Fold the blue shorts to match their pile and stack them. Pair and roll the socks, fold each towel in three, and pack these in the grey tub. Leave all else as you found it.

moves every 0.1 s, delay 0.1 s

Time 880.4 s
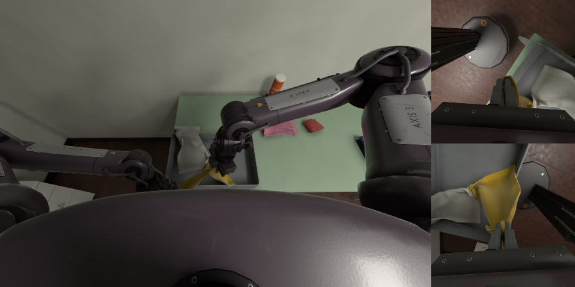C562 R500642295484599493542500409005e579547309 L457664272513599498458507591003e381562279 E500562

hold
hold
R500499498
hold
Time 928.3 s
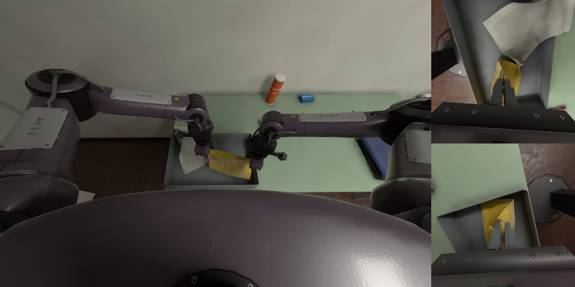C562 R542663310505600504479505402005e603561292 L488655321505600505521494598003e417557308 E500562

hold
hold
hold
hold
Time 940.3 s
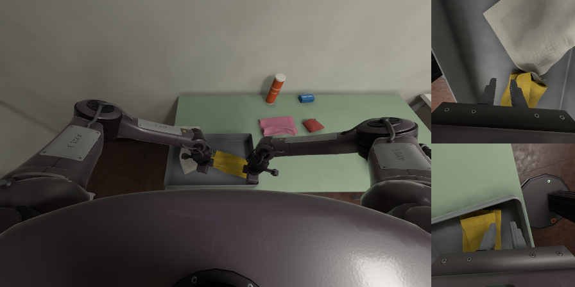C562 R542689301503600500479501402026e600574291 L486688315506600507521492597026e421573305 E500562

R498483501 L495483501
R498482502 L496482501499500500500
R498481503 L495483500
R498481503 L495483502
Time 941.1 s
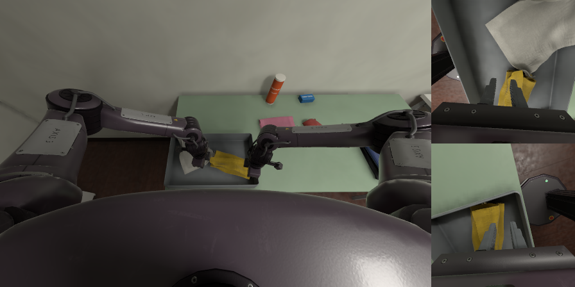C562 R541675304503600500479501402026e602568291 L482675316505600506521493597026e415567306 E500562

hold
hold
hold
hold
R500501508499499500504 L504502505498497501504
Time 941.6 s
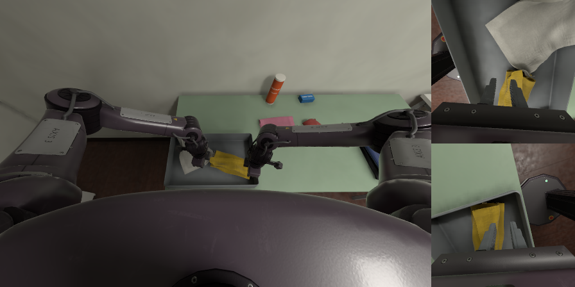C562 R541675303503600500479500402026e602568291 L483675316505600506521493597026e416567306 E500562

R501504518498498500500 L508505512497495502500
R502509527497497499500e486499512 L512509518496493502500e526505507
R503513531497497499500e482501514 L515512520495492502500
R502514530497497500500 L515514520495492502500
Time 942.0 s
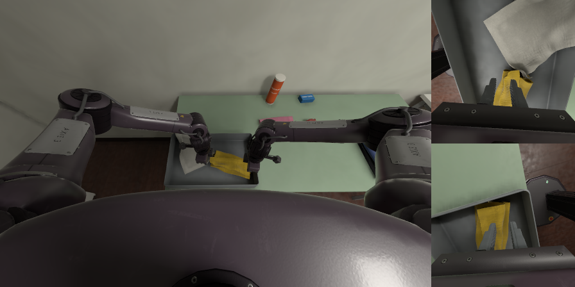C562 R542678313504600496483497402030e597568296 L487678323503600501513499599030e426569308 E500562

R502516525497497500500 L513516516495492502500
R502518520 L511518512497494501500
R501519516499498500500 L510519510498495501500
R501520510 L508520507498497501500
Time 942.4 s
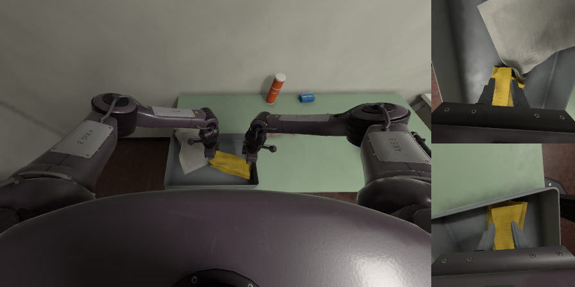C562 R543686323504600493486493401030e590572298 L493686329500600494503506600030e438575307 E500562

R501521506500499499500 L507521504499498500500
R502523502 L506524502
R501525500 L504525500
R501521499 L502521498
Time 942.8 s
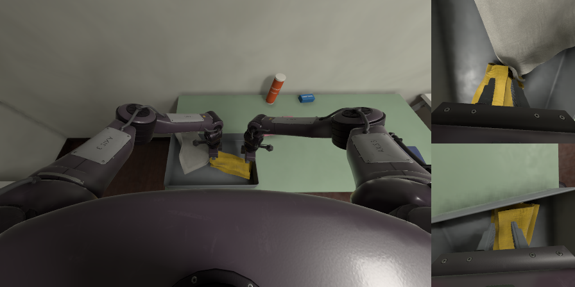C562 R544696326505600492488492401030e585578299 L496697331500600492500508600030e447582304 E500562

R500514499 L501515498
R499507499 L500507499
hold
hold
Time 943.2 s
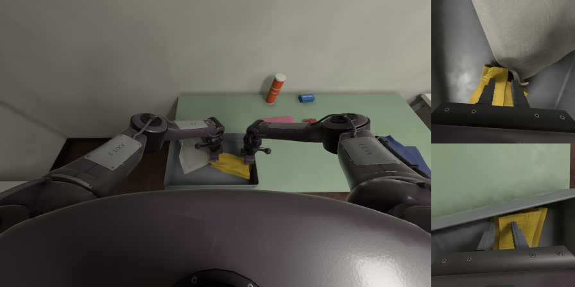C562 R544702326505600492488493401030e583581298 L497702331500600493500507600030e450585302 E500562

hold
hold
R499501498 L499501498
R499503498 L499504498
R499505498 L500506497
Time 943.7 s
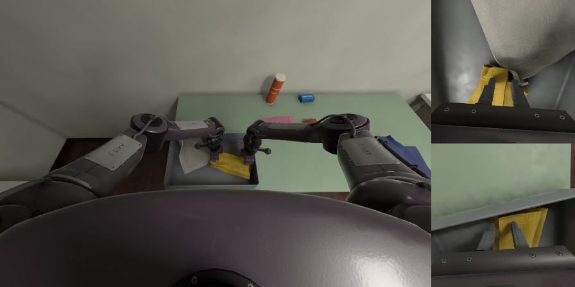C562 R544703326505600492487493401030e582581298 L497703331500600493500507600030e451585302 E500562

R499507498500500501500 L500506497
R499508497 L500507497
R500507497e493503501 L500507497
R499505497 L499505497
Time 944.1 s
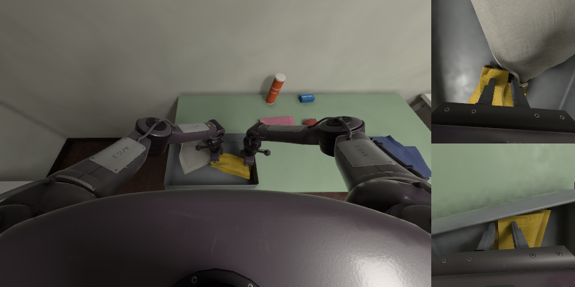C562 R544707325504600492488492401030e581583298 L497707331500600493500507600030e454588300 E500562

R499503499 L498504498
hold
hold
hold
hold
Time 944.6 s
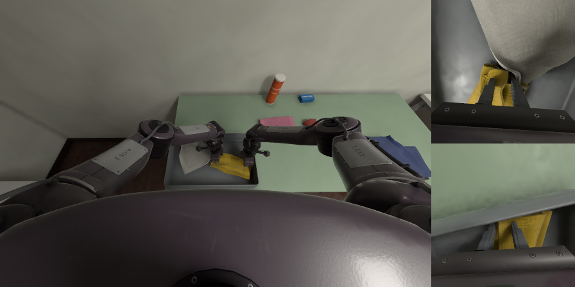C562 R544708325504600492488493401030e580583298 L497707331500600493500507600030e454588300 E500562

hold
L498500498
hold
R499500499
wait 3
R499500499500500500490 L498500498500501500490
R499500499500500500490 L498500498500501500490
R499500499500500500490 L498500498500500501490
R499500499500500500490
R499500499500500500490 L498501498500500500500
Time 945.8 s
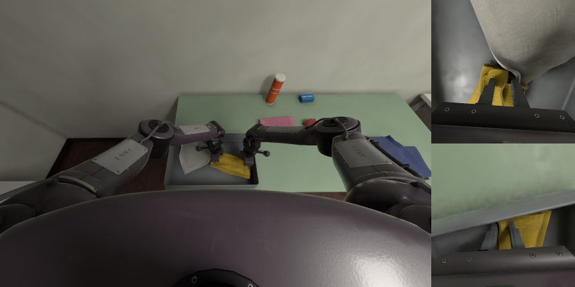C562 R544708326504600492488492401021e580583298 L497707331499600493500507600028e455588300 E500562

R499500499500500500490 L498501498500500500490
R499499498501500500490 L498500498500500500490
R499500498501500500492 L498500498500500500494
R500500499500500500494 L498500498500500500494
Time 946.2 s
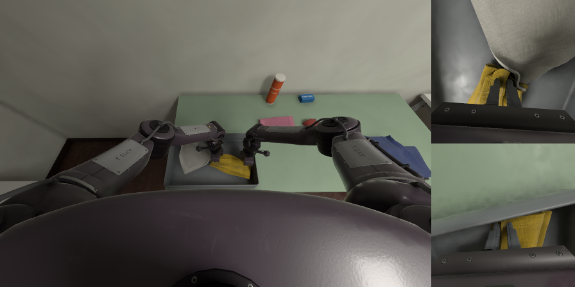C562 R544707325504600493488493401012e580583298 L497707331500600493500507600008e455588300 E500562

R500500499500500500494
R500500499500500500494 L498500499
hold
hold
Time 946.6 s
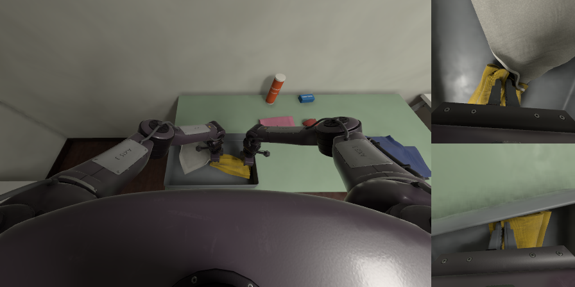C562 R544708325503600492488493401004e580583298 L497707331500600493500507600007e455588300 E500562

hold
L499500498
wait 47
R500497499500500499500 L498498499
R500494499 L498495498
R500492500 L498492498
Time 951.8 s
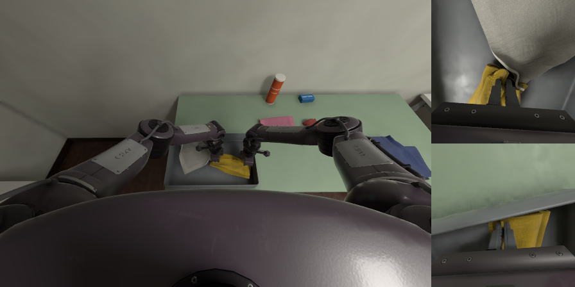C562 R544706325504600492488493401004e581583298 L497706330499600493500507600007e454588300 E500562

R500490500 L498490498501500500500
R500488499 L498489498
R499488498 L498488498
R499489498 L498488498500500499500
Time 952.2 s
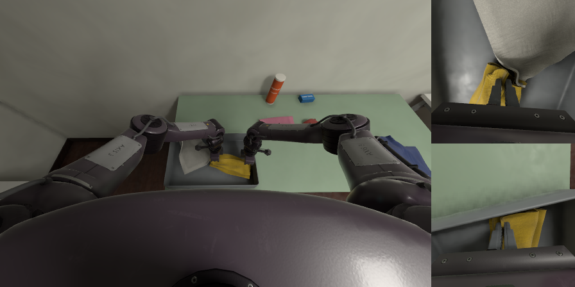C562 R544702325504600492488493401004e583580298 L497702330499600494500506600007e449585302 E500562

R500489499500500499500 L498490498
R500491499 L499492499
R499494499 L499494499
hold
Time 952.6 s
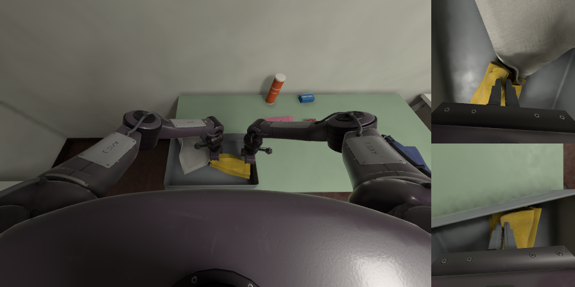C562 R544699325505600492488493401004e585578298 L497699330500600493500507600007e446583304 E500562

L499498498
R499499498
hold
hold
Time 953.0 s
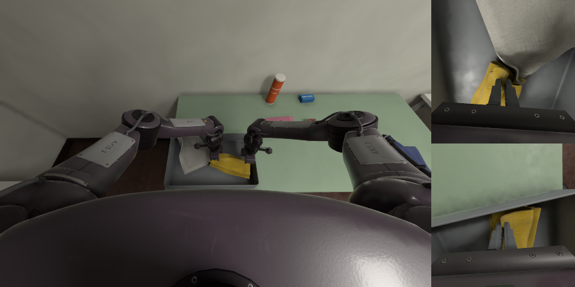C562 R544698325505600492488493401004e585578298 L497698330500600493500507600007e446583304 E500562

R500497498501500500500 L498497498
R500494496 L498495497501501500500
R500491495502500500500 L498492496502502499500
R499489494502500501500 L497490495502502499500
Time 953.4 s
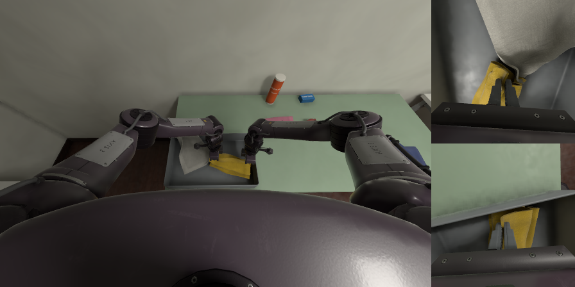C562 R544696324505600494488494401004e587577298 L496697329501600495502505600007e443582304 E500562

R499488493502500501500 L497489495502502499500
R500488493502500500500 L497490494501502499500
R500488494502500500500 L498490494501502499500
R500488494502500500500 L497489495502502499500
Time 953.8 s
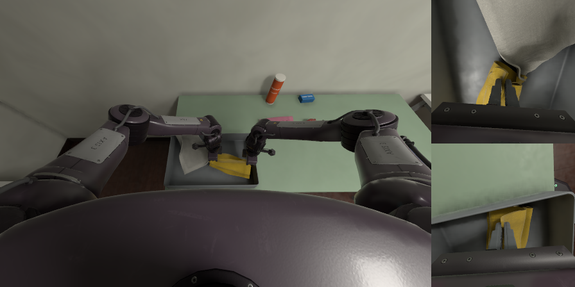C562 R544691321504600497488497401004e592574296 L496692327502600497505503600007e438579306 E500562

R501489493502500500500 L497489495502503499500
R500490493 L497491495
R500491494501500500500 L497493496501502499500
R500494496501500500500 L497495498
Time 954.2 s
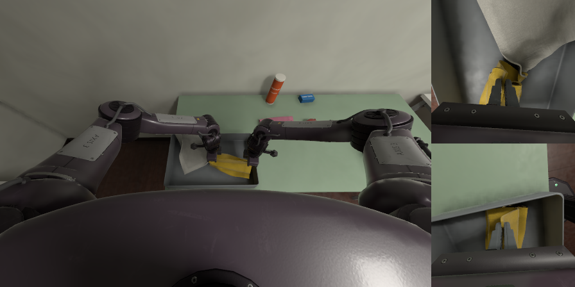C562 R544687319503600499488500401004e596572295 L495688326503600499508501600007e434577307 E500562

R501497498 L498497498
hold
hold
hold
hold
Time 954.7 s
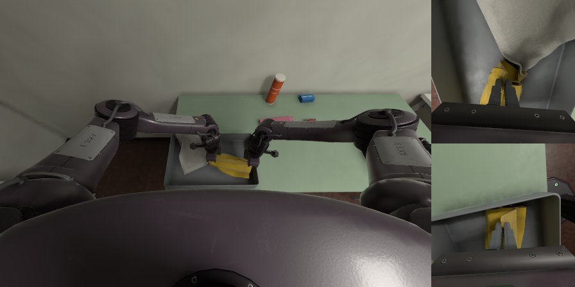C562 R545686319503600500488500401004e597572294 L495688325504600499509500600007e433577307 E500562

R500501500 L499502500500500501500
R499502501 L499506502
R499503503 L500509504499500501500
R499504505499500500500 L501511505499499501500
